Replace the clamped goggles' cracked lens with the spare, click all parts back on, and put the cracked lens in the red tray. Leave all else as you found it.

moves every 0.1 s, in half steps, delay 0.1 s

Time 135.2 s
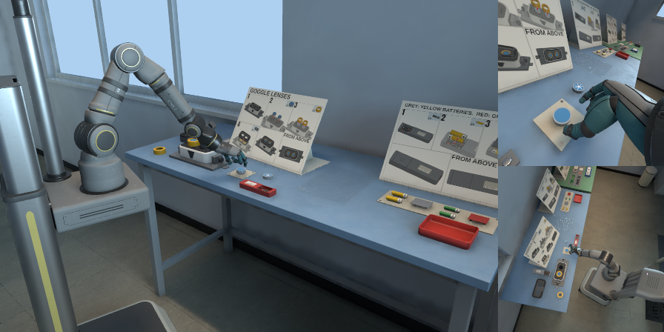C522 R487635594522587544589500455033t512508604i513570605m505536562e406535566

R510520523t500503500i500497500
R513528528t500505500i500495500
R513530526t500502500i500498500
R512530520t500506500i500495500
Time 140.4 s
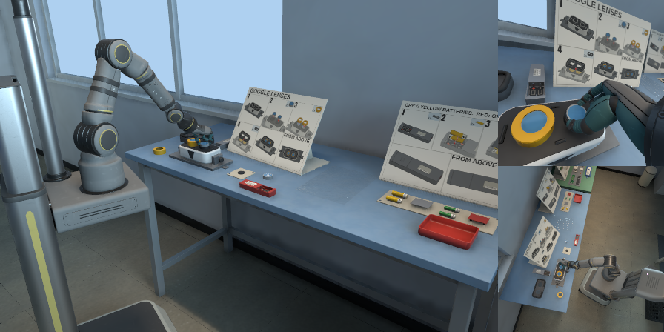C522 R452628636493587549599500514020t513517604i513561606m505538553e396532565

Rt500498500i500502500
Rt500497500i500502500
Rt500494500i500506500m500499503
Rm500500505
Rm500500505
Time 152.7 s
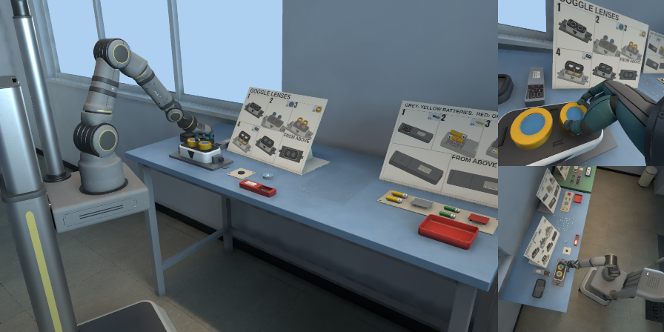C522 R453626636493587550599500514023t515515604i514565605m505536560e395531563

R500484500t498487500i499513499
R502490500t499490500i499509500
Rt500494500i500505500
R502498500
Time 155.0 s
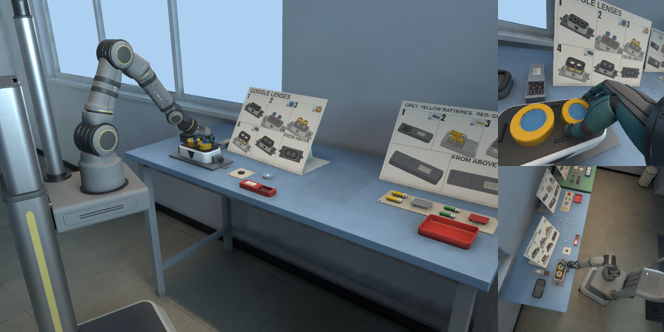C522 R452629636493587549599500514031t512510605i513570605m505537559e397532565

R500490500
Rt502519497m500500497
hold
hold
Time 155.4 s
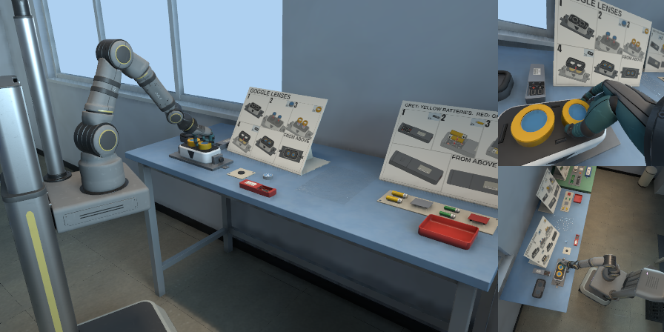C522 R452629636493587549599500514031t511510604i512570605m505537555e397532565

Rm500500498
hold
hold
Rm500501499
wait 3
Rt503515498i502484498
Rt501505500i501494500
Rt500499500i500501500
Rt500499500i500501500
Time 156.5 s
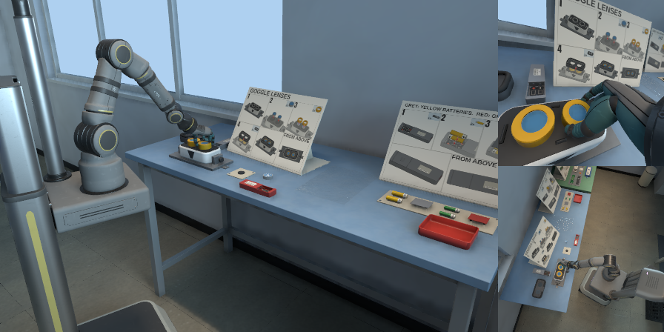C522 R452628636493587549599500514032t511509605i512570605m505538553e397532565

Rt500498500i500502500
Rt500498500i500502500
Rt501494500i500505500m500500501
Ri501505500m500499505
Rt502496500i501502500m500500505
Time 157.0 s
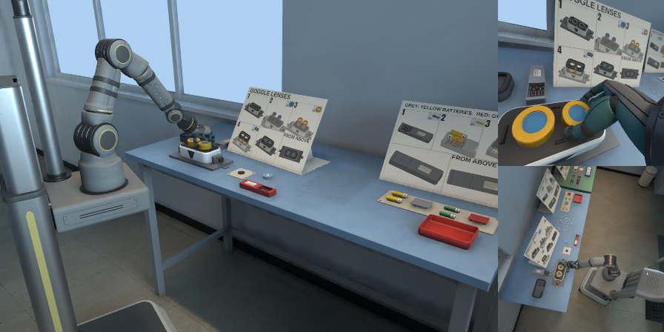C522 R452628636493587549599500514039t511505605i511575605m505538553e396532564

Rm500500505
R502496498t501500500m500500505
R500476500
R500456510500496500500
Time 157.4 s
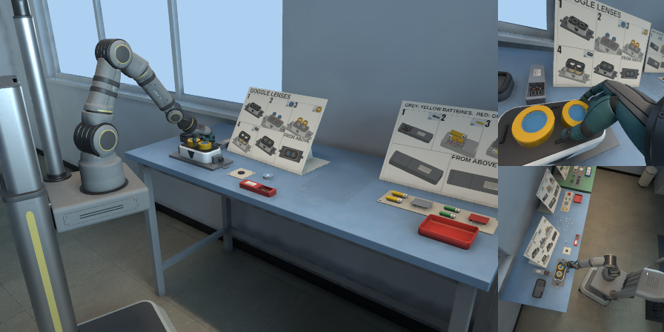C522 R452628636493587549599500514042t512502605i512576605m505537560e396532564

R492448546502486500500m500500501
R486460586504472497500m500500501
R480484617504462497500
R478506632504458497500
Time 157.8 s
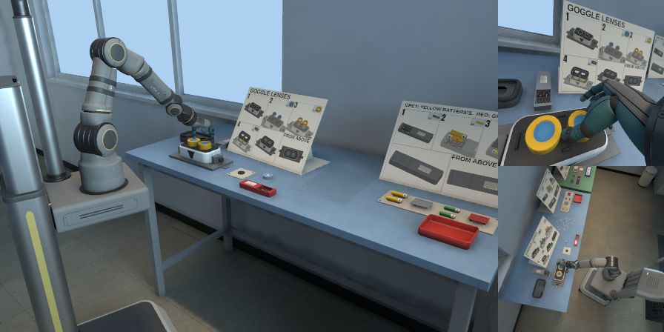C522 R451621642490586549598500521041t512502605i512576605m505537562e393531565

R477520638506456497500
R475524640506456497500
R475526640508456497500
R475526640508456497500
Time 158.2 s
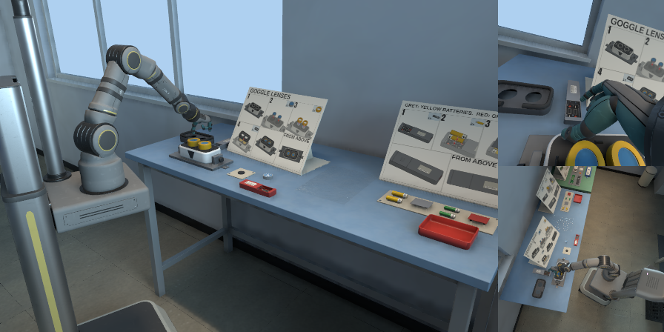C522 R447623664480586547590497544041t512502605i512576605m505537562e403538574

R477528636508458499500
R479530627508460499500
R483534602506468499500
R488534573506478499500
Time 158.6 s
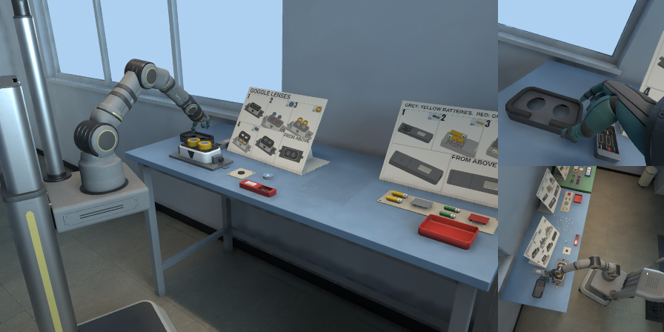C522 R442629689469585542575494566041t512502605i512576605m505537562e413556587

R495524541504488499500
hold
hold
hold
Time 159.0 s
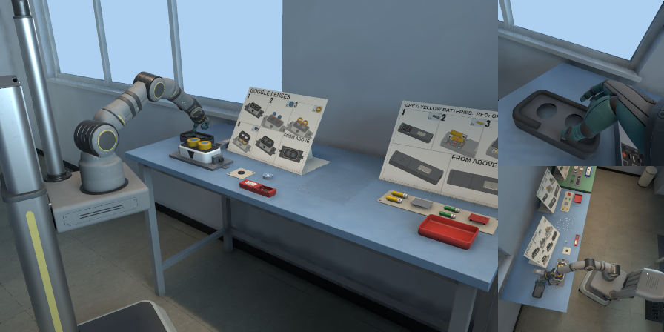C522 R441633696466585541569493572042t512502605i512576605m505537562e414562591

hold
Rt500499500i500502500m500500501
Rt500491499i501511497m499503510
Rt500480495i503523491m498522529
Rt499472489i505527488m498555532
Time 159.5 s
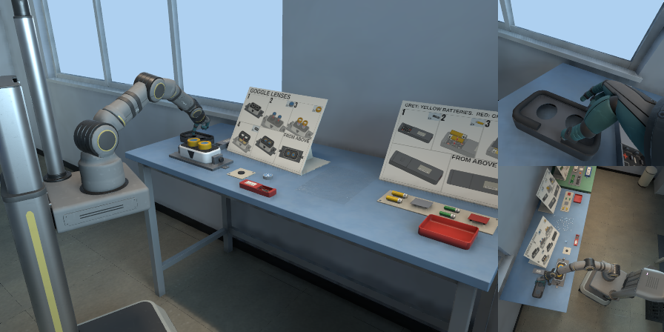C522 R441633696466584541569493572045t512500604i513579605m505537565e414562590

Rt500475486i504524487m499567518
Rt499484488m500550501
Rt501493493m500525494
Rm500511495
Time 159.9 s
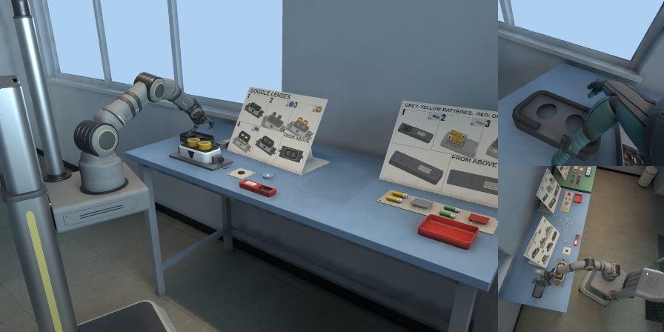C522 R441633696466584541569493572081t512470591i517609591m503603594e414562590

hold
R496508503t500505504i501494505m500496504
R490522512t500510508i501488509m500489509
R483540519t500511509i500488509m500489509
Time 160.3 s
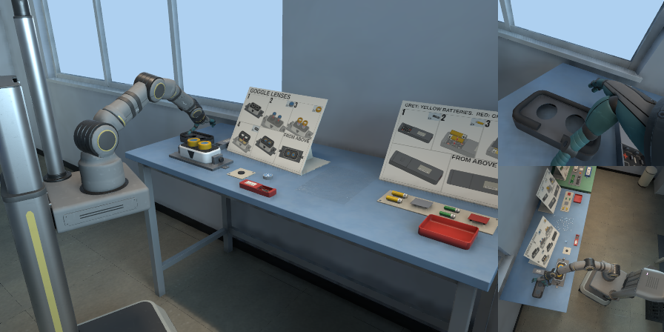C522 R440633697466584541569493572081t513471591i518607592m503607594e414563591

R478554526t500509506i500494504m500495504
R478556526t500504503
R480550524t500506502i500491503m500494501
R487534517t500496497i500498501m500498501
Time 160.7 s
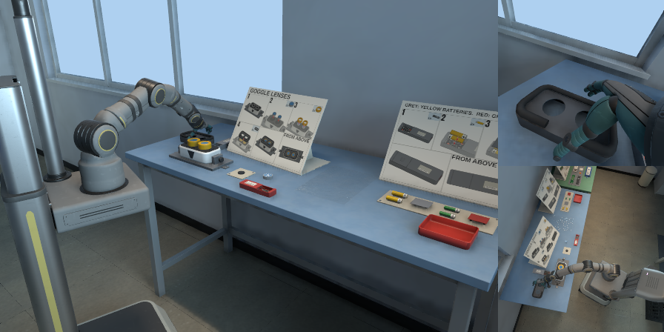C522 R437642701466584541569493572081t513481599i518599598m503600600e413571596

Rt500499500
R498506502t500506502i500498501m500498501
Rt501521506i499488504m500492502
Rt501524506i499485505m500490503
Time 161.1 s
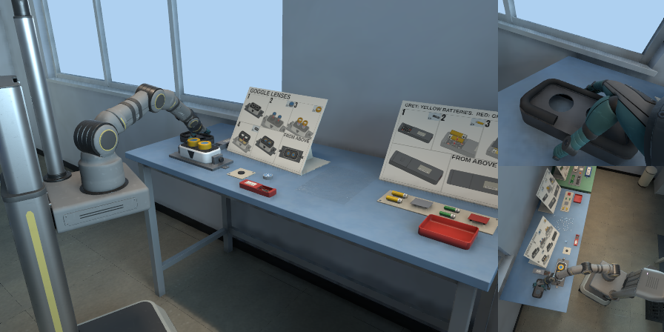C522 R435645703466584541569493572081t513482599i518595600m503597601e412573597

Rt501535503i499477504m500486502
hold
Rt501534501i499473504m500487502
Rt500535500
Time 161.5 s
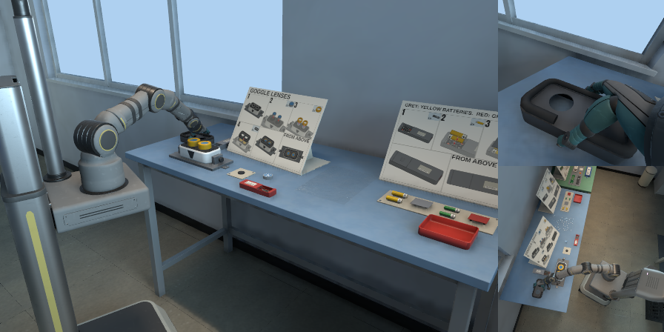C522 R436645703466584542569493572081t513492603i518589602m503587604e412573597

hold
Rt500536500
hold
R500496498
R500478498
R502454498
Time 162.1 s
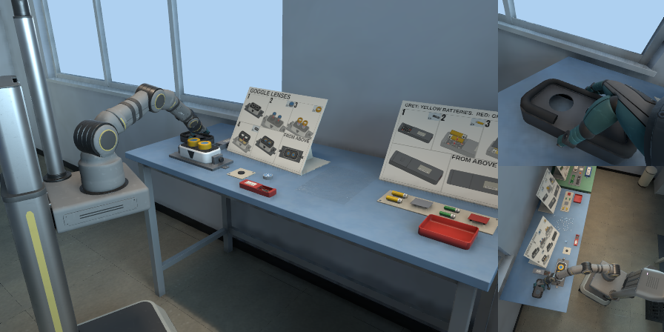C522 R435645702466584542569493572081t513493603i518590602m503588604e412572597

R504420487
R507398470
R512398439
R517414408t500533499i499472505m501484501
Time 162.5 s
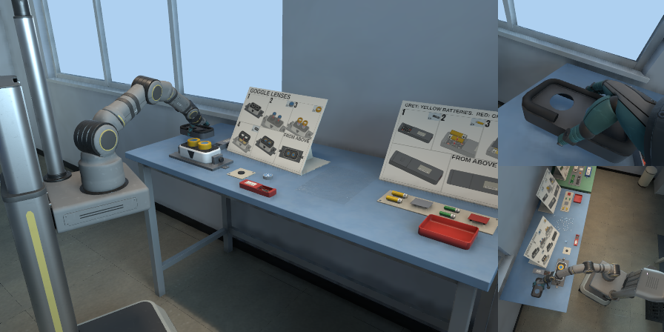C522 R436630699466584542569492572081t513494604i518592601m503590604e411561592

R520442383
R522464370
R523478364i499468505
R523484362
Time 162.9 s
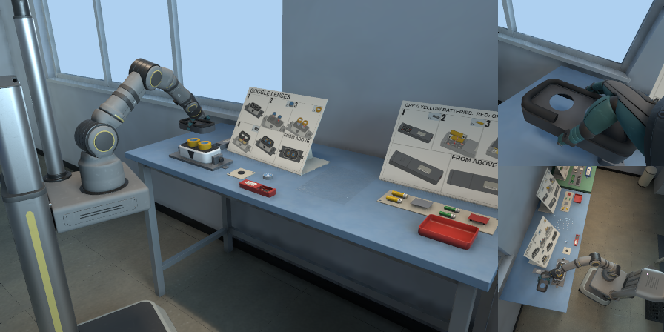C522 R439623682466584542570492571081t513494604i518591602m503589605e415550579

R523484360
R523486362
R523488364
R521492373
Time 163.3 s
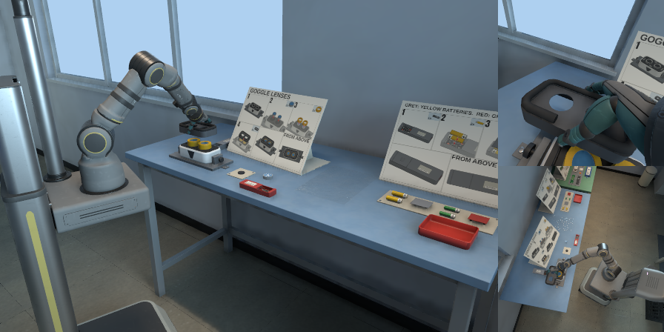C522 R443621657467584542570492571081t513494604i519591602m503589605e423542554

R517502396
R513510425i498472504m501485501
R509512456
R504506479500498500500
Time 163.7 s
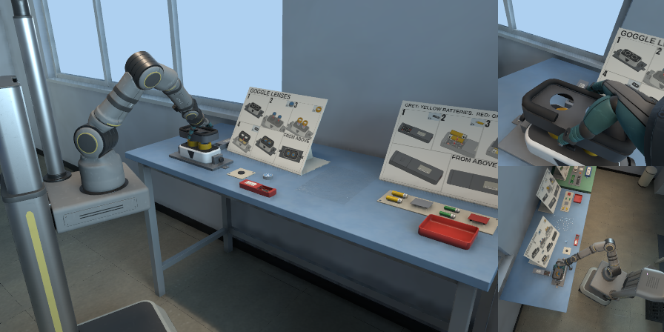C522 R446622642466584542569492572081t513495604i518592602m503590604e425542540

Rt499531499i498468504m501484501
hold
hold
R502514498
R502526498498498498500
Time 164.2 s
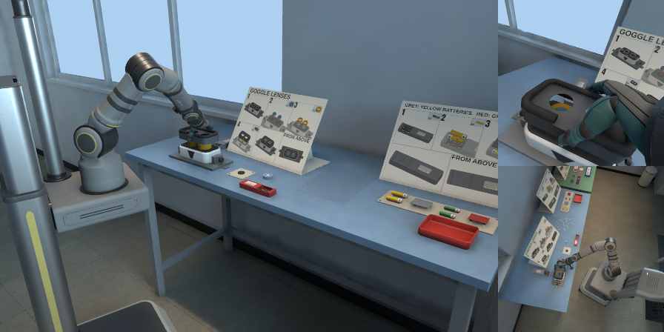C522 R446622641466584542569492572081t513494604i518590602m503589605e425543539

R500534498
R500530498t500532500i499472505
R500524498
R500520498
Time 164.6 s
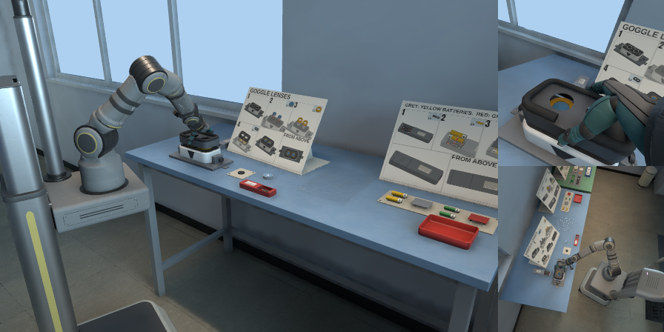C522 R446627641466585540568493573081t513494604i518592602m503590604e428546540

Ri498467504
R502506500
hold
hold
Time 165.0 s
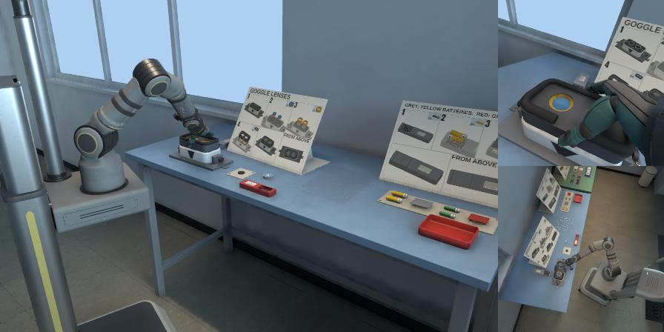C522 R446629641466585541568492573081t512493603i518590602m504588605e430547540

R500508498t501533500i498471504m500486501
R500514498500500500500
R500522500t501533500i498472504
R500526500
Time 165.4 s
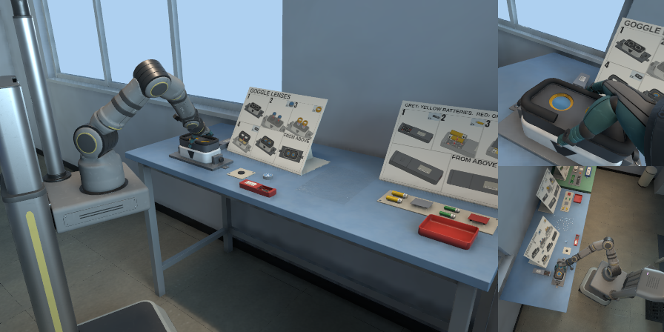C522 R446629641467585541568491573081t514493604i519592602m504589605e430548539

R500526502t500536499i498472505
R498524502
hold
hold
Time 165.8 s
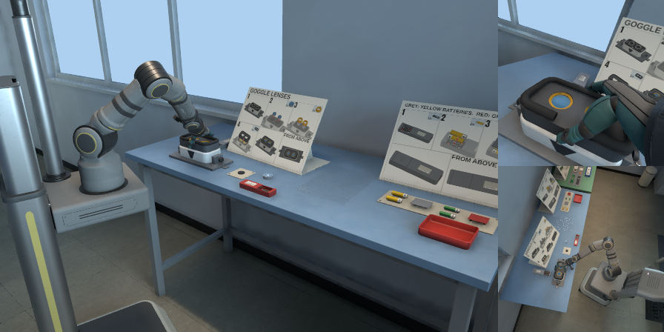C522 R446630641467585541568491573081t516494604i521593602m505589605e431548540

R498514502
R498506502
R498500502
R498494502
R498494500
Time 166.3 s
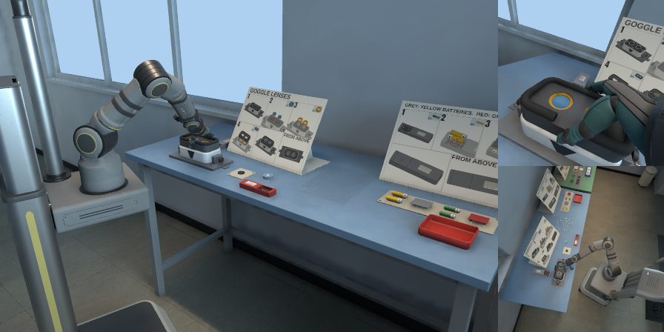C522 R446630641467585540568492573081t514494604i519592602m504589605e430547540

hold
Rt502536499i499473505m500486501
hold
hold
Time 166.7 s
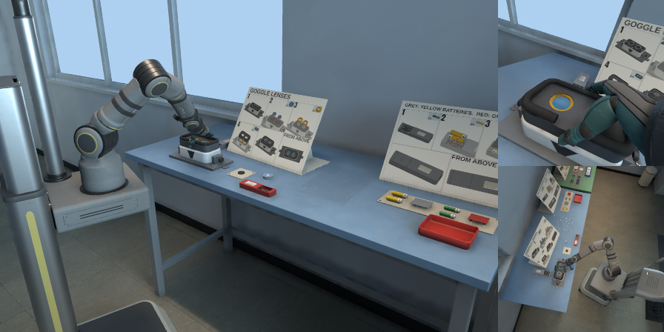C522 R446629641467585541568492573081t513494604i519592602m503590605e430547539

hold
Rt504535499i498471505
Rt503527501i499478505m500488501
Rt501509501i500494502m500497500
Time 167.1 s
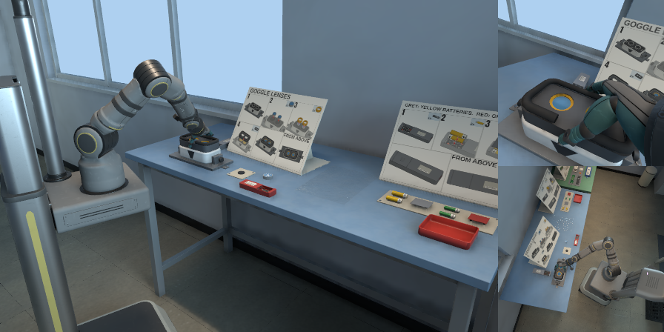C522 R446629641467585541568492573081t513494604i519592602m503589605e430547539

Rt500500501i500502499m500502499
Rt500499500i500502499m500502499
Rt500499500i500502499m500502499
Ri500502499m500503499
Rt501497499i500505496m500506496
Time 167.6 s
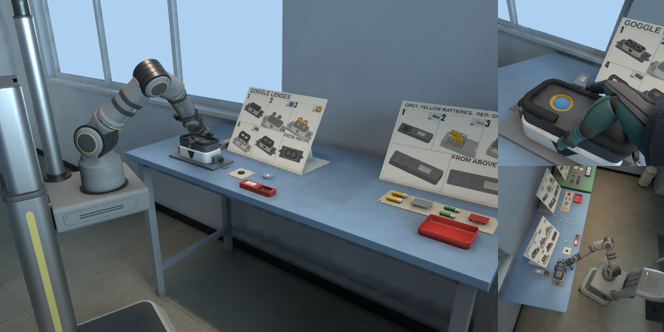C522 R446629641466585541568492573081t512490603i519596600m503592604e430547540

Rt501488494i500508494m500508495
Ri499506496m500505497
Rt500493496i499502499m500501500
Rt500499499i499498502
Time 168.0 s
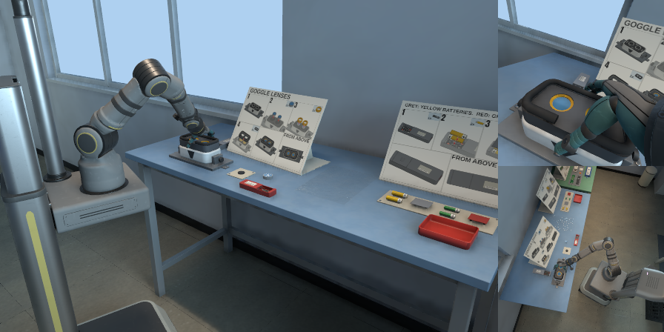C522 R446629641466585541568492573081t513481599i519602596m503599600e429547540

Ri500496503
Ri500496503
Ri500497502
R500496500
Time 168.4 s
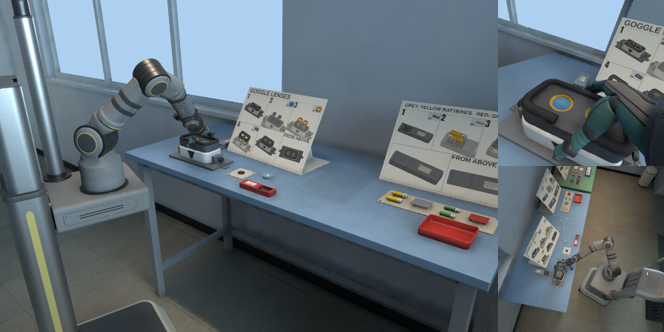C522 R446629641466585541568492573081t513480598i518599599m503598601e429547540

R500476500
R504454497500502500500
R515430483500510500500
R530424462500520502500
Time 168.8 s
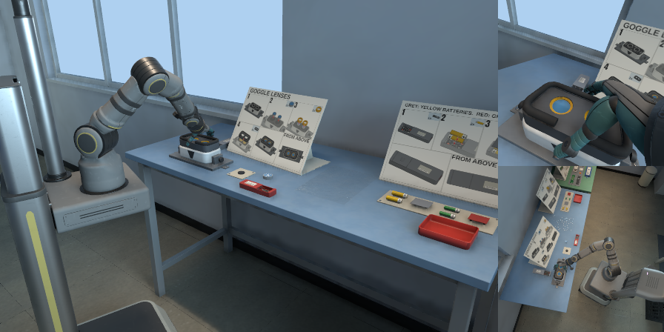C522 R446625641467585541569492572081t513481598i518598599m503598601e425543539

R552446436500534502500
R570480413501548504500
R582510401501556504500
R588526398499558504500
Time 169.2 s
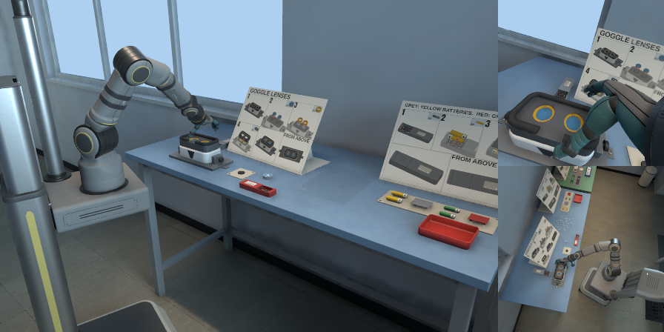C522 R455617631475585547582493557081t513481598i518598599m503598601e416537533

R592532399499560504500e493500473
R594536401499560504500e501504480
R597536402499560504500e508508486
R597536406499560504500
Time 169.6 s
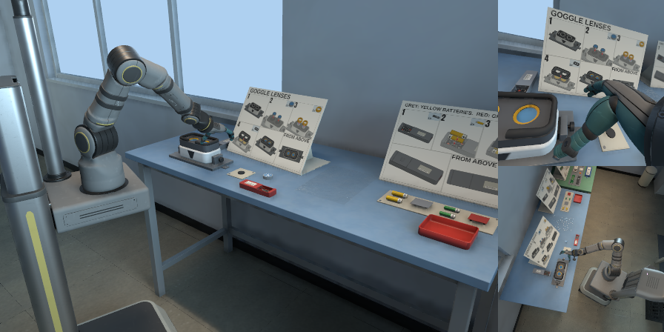C522 R470622614489584553596496526081t513481598i518598599m503598601e416537529

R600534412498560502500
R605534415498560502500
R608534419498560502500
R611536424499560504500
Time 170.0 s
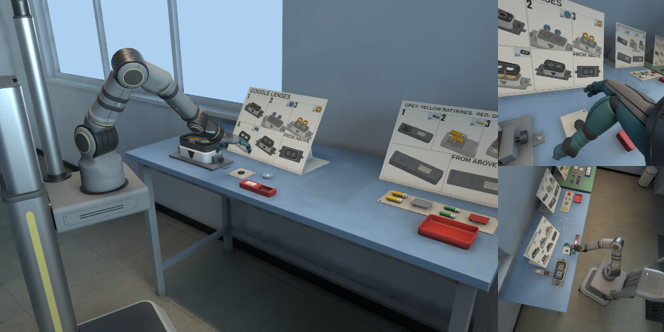C522 R485627601504584554600497497081t513481598i518598599m503598601e418539530

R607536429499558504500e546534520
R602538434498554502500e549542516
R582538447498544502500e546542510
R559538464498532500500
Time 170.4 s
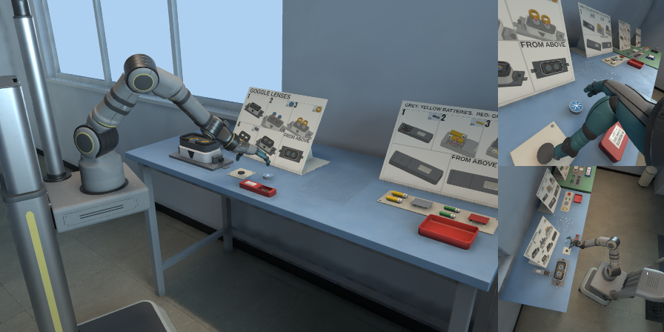C522 R504633589519585550593500464081t513481598i518598599m503598601e425544533

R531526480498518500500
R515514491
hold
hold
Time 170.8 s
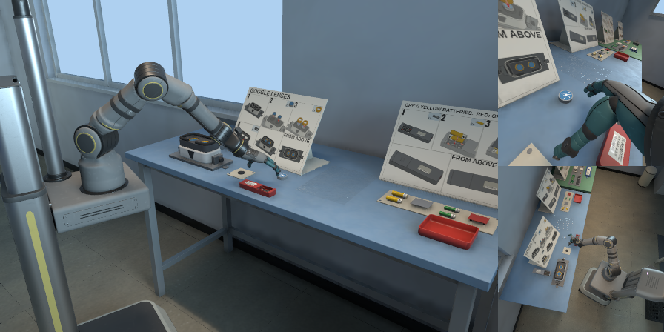C522 R511638584525585546587500451081t513481598i518598599m503598601e430549534

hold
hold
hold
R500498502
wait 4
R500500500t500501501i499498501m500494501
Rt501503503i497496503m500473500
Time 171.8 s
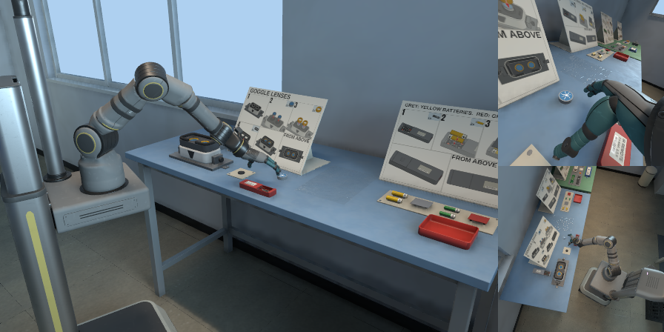C522 R511638584526585546587500451081t513481598i518598599m503597601e430549534

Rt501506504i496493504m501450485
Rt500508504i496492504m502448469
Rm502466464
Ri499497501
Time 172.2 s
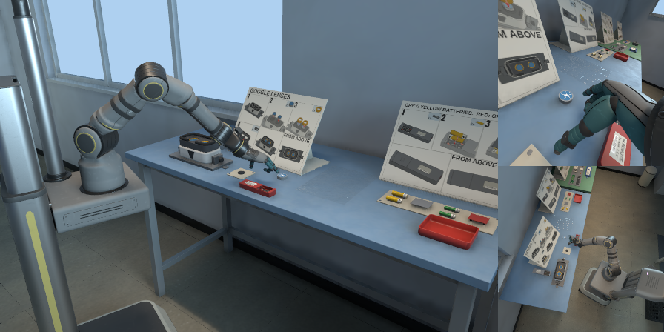C522 R511638584526585546587500451065t513488603i513590604m505540574e430549534

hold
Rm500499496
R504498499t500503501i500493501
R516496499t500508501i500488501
